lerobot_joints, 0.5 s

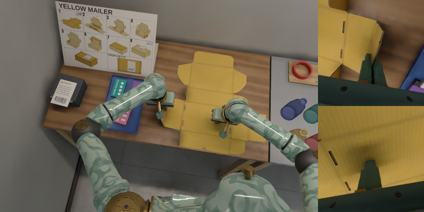R joints 62 17 -76 82 83 -91 87, 502 -36 16, 10 16 -98, -2 99 16, 0. L joints 70 42 -77 89 104 -91 72, 508 203 62, 0 -19 -98, 0 98 -19, 2. Torso joints 321. Base. Camera 87 168 1179, 36 5 -93, 15 -99 1
{"right_j1.pos": 62.5, "right_j2.pos": 17.5, "right_j3.pos": -75.9, "right_j4.pos": 81.8, "right_j5.pos": 83.3, "right_j6.pos": -91.2, "right_j7.pos": 87.3, "right_grip.pos": 0, "left_j1.pos": 69.5, "left_j2.pos": 41.8, "left_j3.pos": -76.7, "left_j4.pos": 89.3, "left_j5.pos": 104.2, "left_j6.pos": -90.8, "left_j7.pos": 71.7, "left_grip.pos": 2, "t1.pos": 320.6, "forward.pos": 0.0, "left.pos": 0.0, "turn_left.pos": 0.0}

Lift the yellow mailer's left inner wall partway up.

{"right_j1.pos": 61.6, "right_j2.pos": 17.1, "right_j3.pos": -76.2, "right_j4.pos": 80.5, "right_j5.pos": 82.2, "right_j6.pos": -90.1, "right_j7.pos": 86.3, "right_grip.pos": 0, "left_j1.pos": 77.8, "left_j2.pos": 33.1, "left_j3.pos": -85.8, "left_j4.pos": 88.4, "left_j5.pos": 103.8, "left_j6.pos": -105.8, "left_j7.pos": 90.0, "left_grip.pos": 0, "t1.pos": 320.0, "forward.pos": 0.0, "left.pos": -0.1, "turn_left.pos": 0.0}
